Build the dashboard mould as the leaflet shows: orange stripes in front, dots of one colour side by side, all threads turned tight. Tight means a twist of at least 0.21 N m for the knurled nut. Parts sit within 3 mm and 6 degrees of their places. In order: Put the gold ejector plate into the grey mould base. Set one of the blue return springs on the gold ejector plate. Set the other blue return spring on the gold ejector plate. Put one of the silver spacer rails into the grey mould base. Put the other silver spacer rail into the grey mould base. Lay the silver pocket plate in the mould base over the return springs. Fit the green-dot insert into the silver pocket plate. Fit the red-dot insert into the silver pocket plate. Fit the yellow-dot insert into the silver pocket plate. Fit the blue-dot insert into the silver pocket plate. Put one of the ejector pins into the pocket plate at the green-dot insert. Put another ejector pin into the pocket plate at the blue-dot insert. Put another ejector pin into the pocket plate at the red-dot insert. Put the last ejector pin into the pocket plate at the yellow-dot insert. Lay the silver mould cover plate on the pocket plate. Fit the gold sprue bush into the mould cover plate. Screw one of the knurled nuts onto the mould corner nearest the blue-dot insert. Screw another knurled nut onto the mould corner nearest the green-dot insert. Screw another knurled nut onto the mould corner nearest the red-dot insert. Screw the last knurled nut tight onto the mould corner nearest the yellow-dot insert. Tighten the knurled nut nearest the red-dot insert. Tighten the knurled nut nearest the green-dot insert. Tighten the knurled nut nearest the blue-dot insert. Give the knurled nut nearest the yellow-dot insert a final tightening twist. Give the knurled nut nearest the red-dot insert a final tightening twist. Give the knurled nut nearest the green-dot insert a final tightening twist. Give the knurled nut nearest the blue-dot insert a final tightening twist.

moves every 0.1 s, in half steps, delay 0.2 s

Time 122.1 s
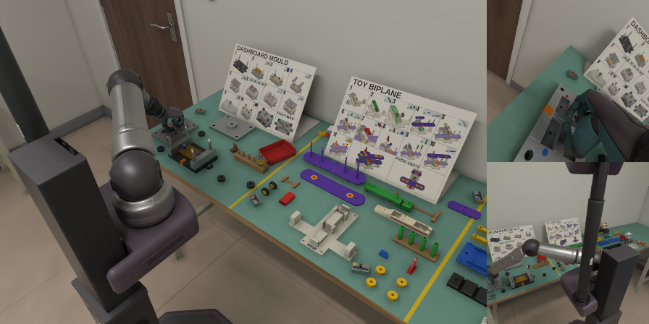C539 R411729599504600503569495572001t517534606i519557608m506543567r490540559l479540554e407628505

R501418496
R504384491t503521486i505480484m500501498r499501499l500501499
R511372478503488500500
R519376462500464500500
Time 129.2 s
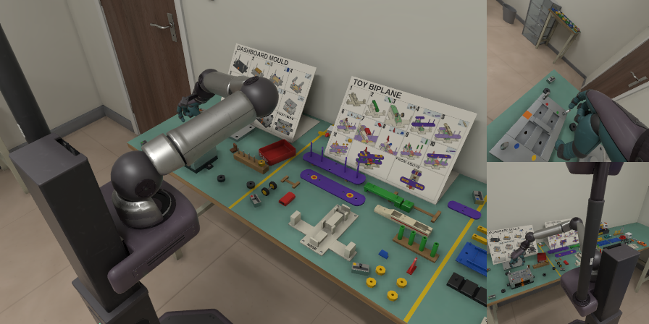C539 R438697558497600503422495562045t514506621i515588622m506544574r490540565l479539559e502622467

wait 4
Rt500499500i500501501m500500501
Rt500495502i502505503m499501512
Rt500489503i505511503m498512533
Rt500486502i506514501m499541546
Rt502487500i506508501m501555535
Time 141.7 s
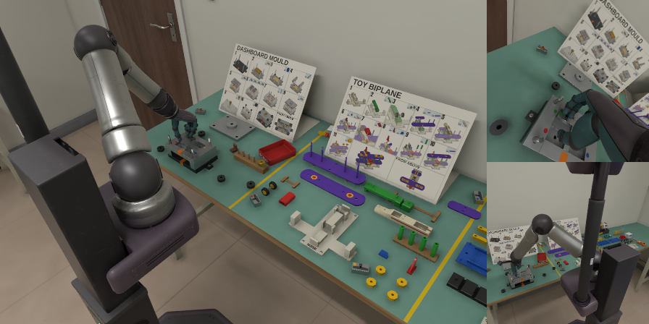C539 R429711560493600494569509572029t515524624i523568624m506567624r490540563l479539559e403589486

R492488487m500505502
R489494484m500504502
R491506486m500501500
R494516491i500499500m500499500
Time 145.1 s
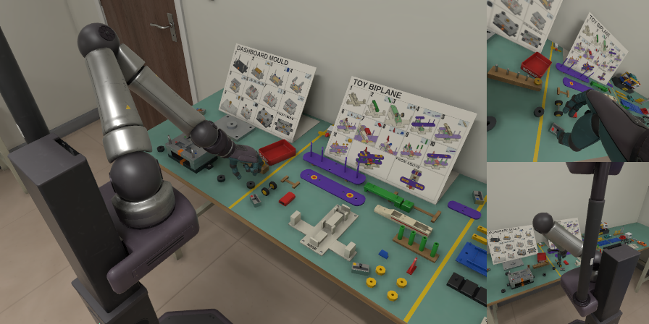C539 R490707491502600501592498539035t515522624i524572625m506572625r490540566l479539559e406591489

hold
hold
hold
hold
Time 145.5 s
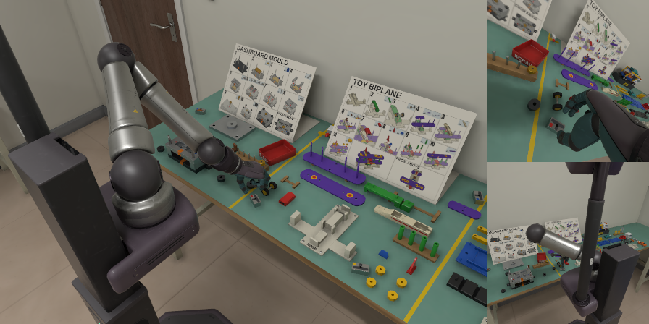C539 R493717487503600501593497537035t515522624i524572625m506572625r490540566l479539559e409606498

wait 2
R501520498e493532512
R503540500
R501552498
R501550498t500505500i500495500m500495500
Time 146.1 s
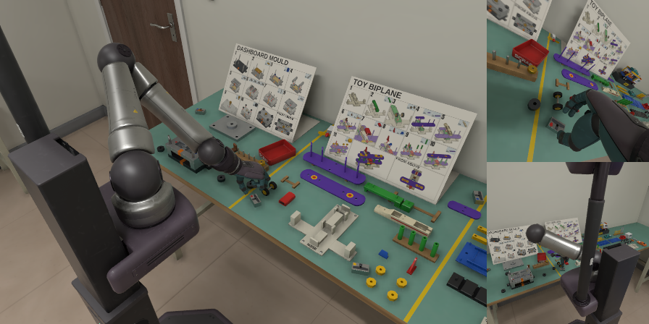C539 R493717487503600501593497537035t515522624i524572625m506572625r490540566l479539559e409607499

R501540496
R501530496t500505500i500495500m500495500
R500518497t500504500i500495500m500495500
R500508497t500504500i499500500m500495500
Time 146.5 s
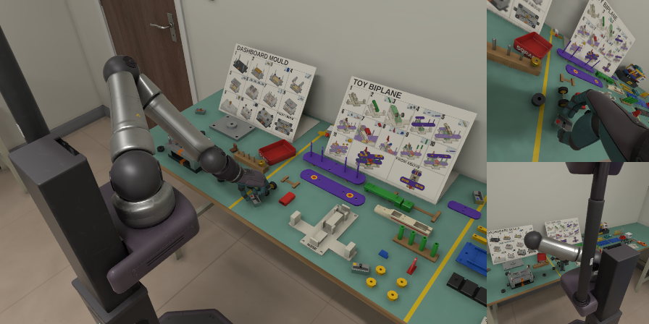C539 R493726488503600501593497537028t515525624i524568625m506568625r490540566l479539559e408617502

Rt500504500i500501500m500494500
Rt500506499i499496499m500498499r500500499
Rt501516495i499490498m500493497r500500497l500501498
Rt502525490i498486496m499489494l500500497
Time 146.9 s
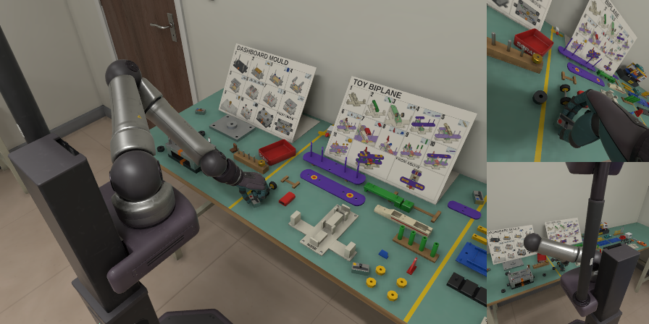C539 R493728487503600501593497537022t515528625i524566626m506564626r490540566l479539559e408620503

Rt502526490m499487494r500500497l501500497
Rt502526490i498486496m499486494r500500497l501501498
Rr500500497l501501498
Rr500500497l500500498
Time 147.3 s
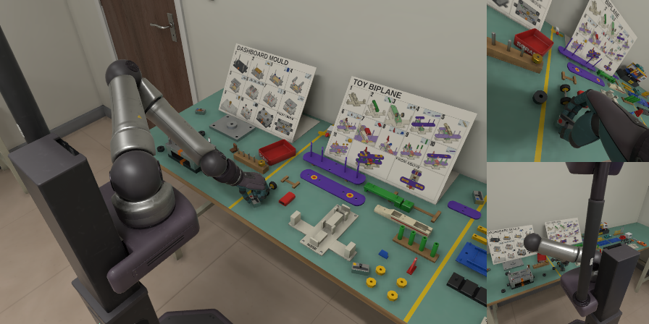C539 R493728487503600501593497537019t515531624i523564625m506564625r490540563l479539556e408620503

Rr500500497l500500498
hold
R501484498r500501498l500501498
R501456498e494450485
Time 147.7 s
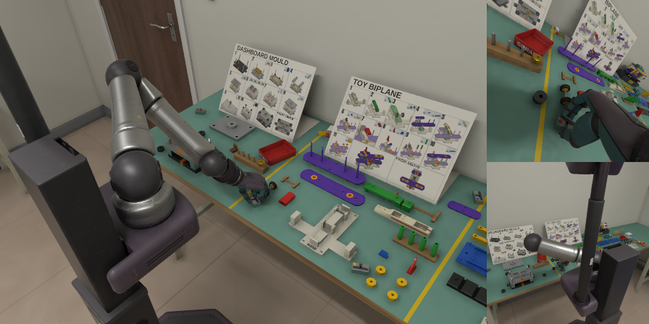C539 R493728487503600501593497537019t515530624i523564626m506563625r491540560l479540554e408620503

R496418502
R488382509r499501499l500501499
R471368526501498498500
R450374547501492498500
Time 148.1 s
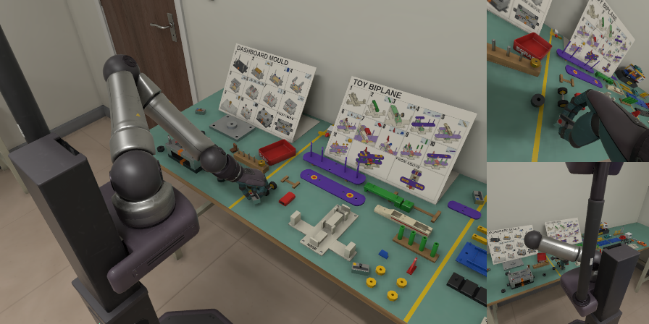C539 R493722488503600501593497537019t515530624i523564626m506563625r491541558l479541552e408613501

R428398566502486497500r500501499
R412426584504484498500
R402454594504482498500
R393474602504480498500
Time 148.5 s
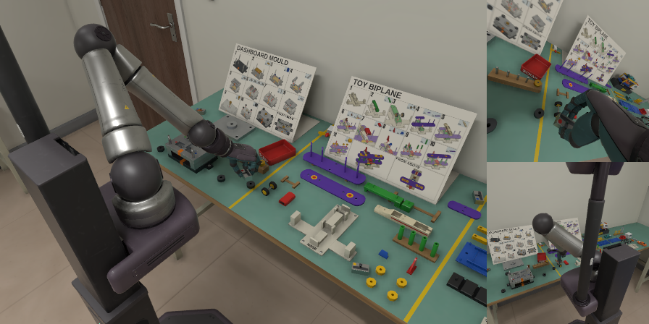C539 R486702495504600502591496540019t515530624i523564626m506563625r490542557l478542551e402585482

R391488606505478496500
R390494607507478498500
R390498607507478498500
R391498606507478498500
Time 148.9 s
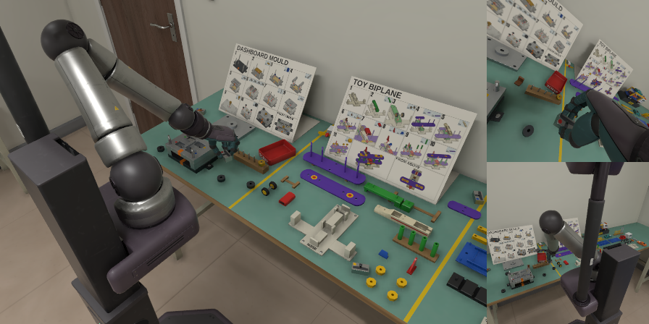C539 R467696514505600505585493552019t515530624i523564626m506563625r490542556l478542551e389581468

R389498604506478499500
R388498606506478499500
R391502606506480499500e474522501
R392506604506480499500e477528510
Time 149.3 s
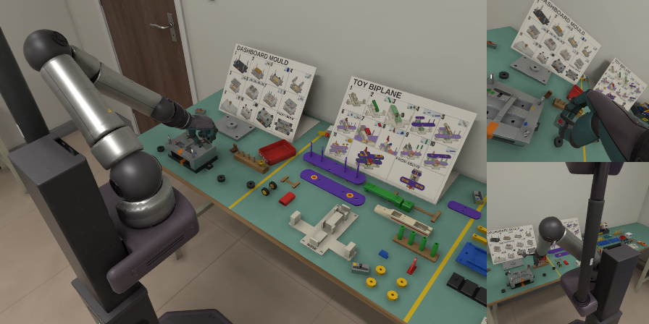C539 R448696532506599509578490562019t515530624i523564626m506563625r490542556l478542551e381584465

R401520596506482499500e477538520
R416536582504486498500
R440558557503490500500
R466576532
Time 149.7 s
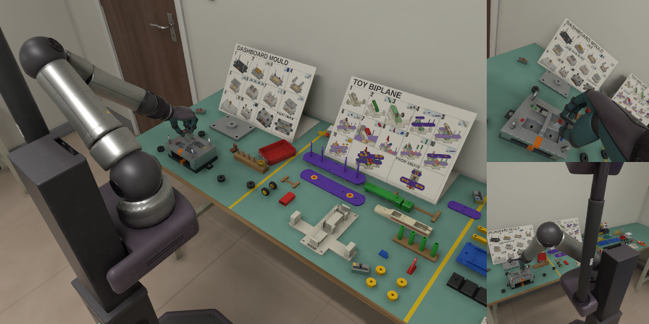C539 R432697548505599512571488569019t515530624i523564626m506563625r490542556l478542551e379587467

R486570512
R497546500
hold
Ri498485495m500487495r500501499
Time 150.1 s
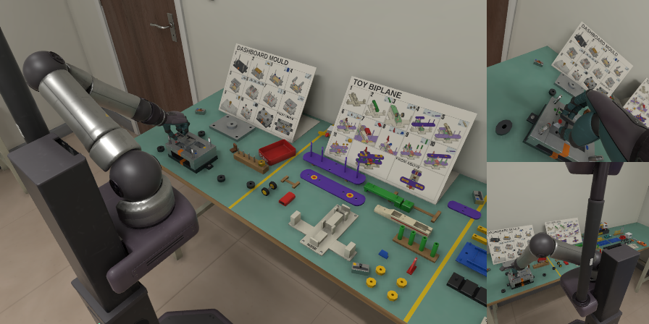C539 R424708556505599513568487572019t515530624i523564626m506563625r490542556l478542551e373599472

hold
hold
hold
hold
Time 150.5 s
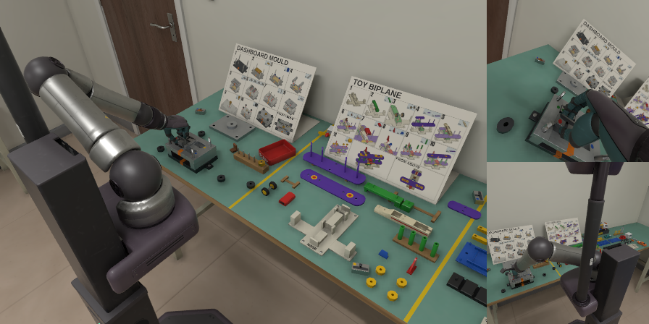C539 R424711556505599514568487572019t515530624i523563626m506563626r490543556l478542551e372601473

R501500496
R503504490503498500500
R504506488
R505506486503498500500
R504504488502498501500
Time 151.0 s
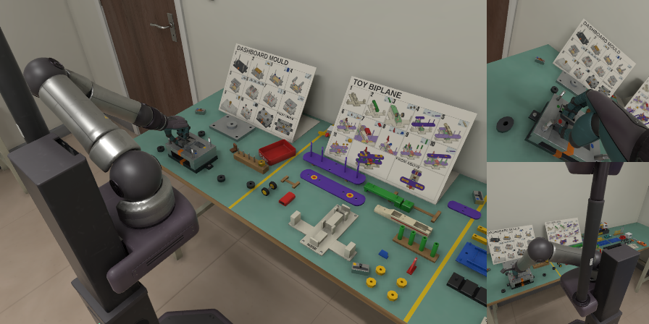C539 R424711555505599514568486572019t515530624i523563626m506563626r490543556l478542551e372602473

R504502488502496501500
R500502490500494500500
R499502492498492496500
R498504493494492495500
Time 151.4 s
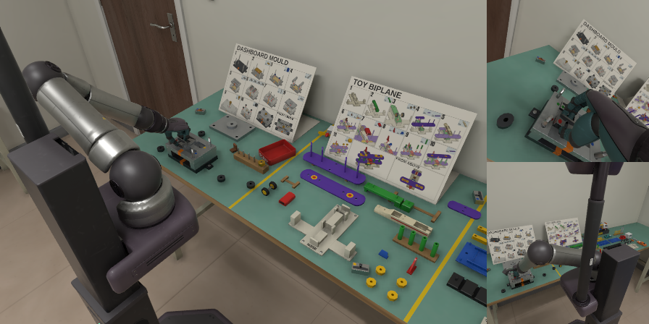C539 R425712554504599515567486573018t515530624i523564626m506563626r490543556l478542551e370604472

R498504496490492497500
R498502499486496502500
R502502501482502507500
R503502502484508508500
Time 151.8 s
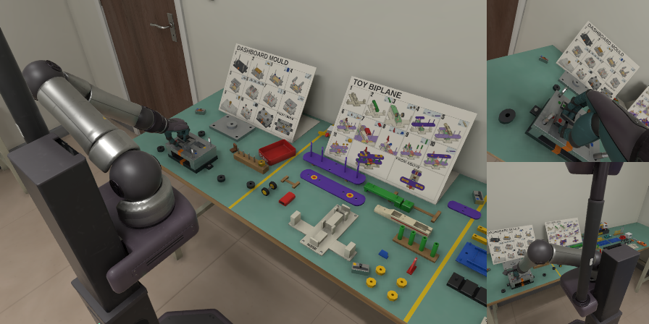C539 R424713554505599512563487576018t516531624i523564626m506564626r490543556l478542551e370603472

R505502504490510507500
R503500502
hold
hold
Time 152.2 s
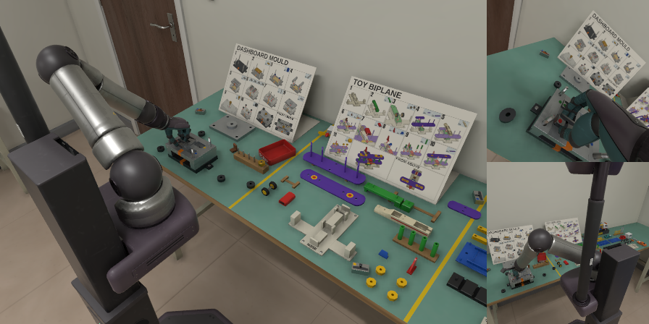C539 R425713554502600505567496575018t516531624i523564626m506563626r490543556l478542551e380596477

R501500498500502500500
hold
R501500498
Rt502530488i498483494m499485493
R501508498t503536484i498480492m499482491
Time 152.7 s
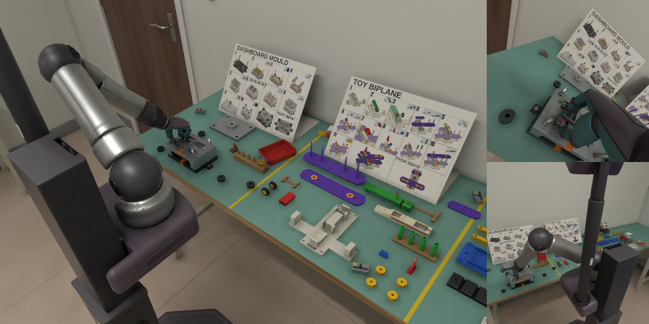C539 R425713554501600504568496574018t515530624i523564626m506564626r490543556l478542551e381596478

R501516498t503536483
R501520498t504537483
R501524498
hold
Rt503529488i497485495m500486494
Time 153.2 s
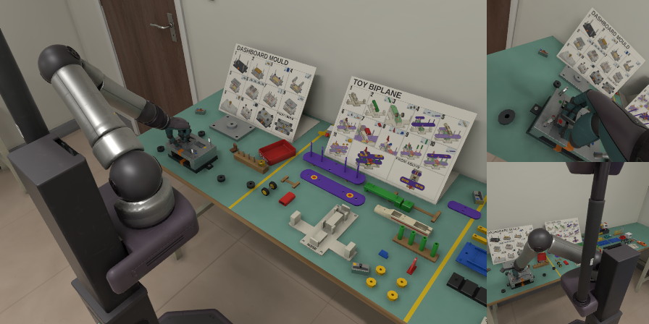C539 R425713554501600505568496573018t515530624i524563625m506563625r490543556l478542551e381597478

R501514498t501510497i499495498m500495498
R500506497t500499500i500501500m500501500
R500502497t500497500i500503500m499503500
R501498496t500495500i500505500m499505500
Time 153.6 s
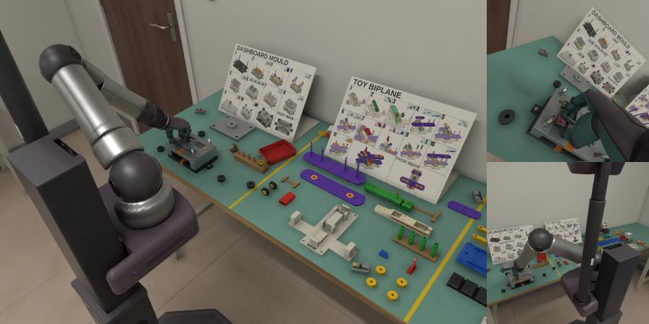C539 R425713555501600504568496573019t515530624i524563625m506563625r490543556l478542551e382596479

R502480497t500493501i500506500m500506500r500498504l500500503
R501462496500500500500t500493501i500504500m501504500r500499504l500499503
R496462492494500505500t500497501m501501500r500498507l501498506
R489476484487500510500t500501500
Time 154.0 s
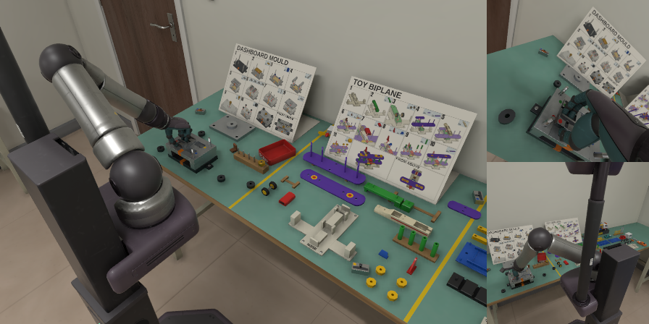C539 R425713554501600504568496573029t515525624i524569625m506569625r490542557l478542552e382596478

R484492481483500512500r500500503l500500503
R484498481480498513500r500500502l500500502
R488504486r500500502
R494510491
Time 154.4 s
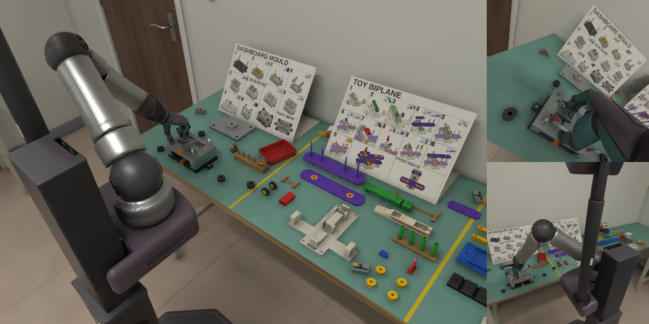C539 R423709552497600498568503573032t515523625i524570625m506570625r490540563l479540557e390588478

R496520495498500503500r500500501l500499501
R498526496r500500501
R498534496
R499534494i499500501m500501501
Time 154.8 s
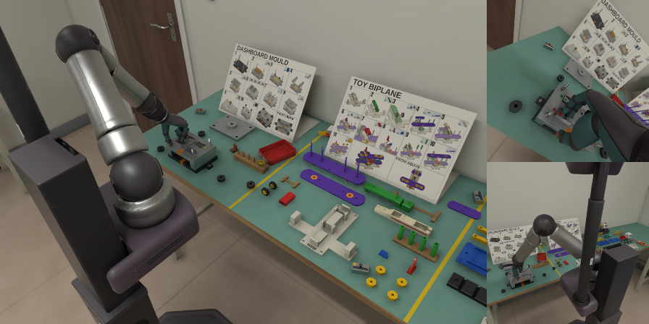C539 R422710551493599492567510574031t515524624i524570625m506569625r490540565l479539559e396586479

R498512493
R496494489i500503501m500504502
R492494484i500503501m500504502
R489498482
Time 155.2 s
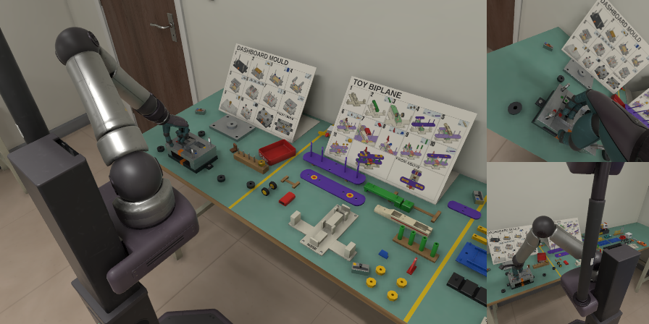C539 R422711552493600494567509573029t515524624i523568625m506567624r490540566l478539560e394587480

R489508484
R494520488i500499500m500500501
R496528492m500499501
R498530493m500499501
